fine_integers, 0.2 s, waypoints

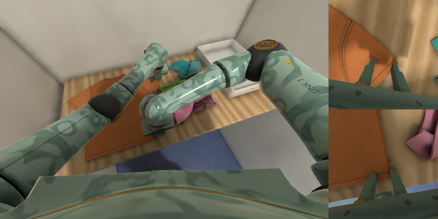R 318 16 20, 1 0 -100, 29 -96 1, 32. L 638 33 20, 30 9 -95, 29 -96 0, 36. Base. Camera 150 -2 514, 50 -2 -87, -3 -100 0
31779,1637,1976,31031,4575,114,3152,63816,3322,1991,-30283,-4454,-4817,3607,0,0,0

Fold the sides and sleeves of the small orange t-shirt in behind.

31828,1735,1532,31030,4575,116,3152,63862,3320,1528,-30282,-4456,-4817,3607,-9,0,5
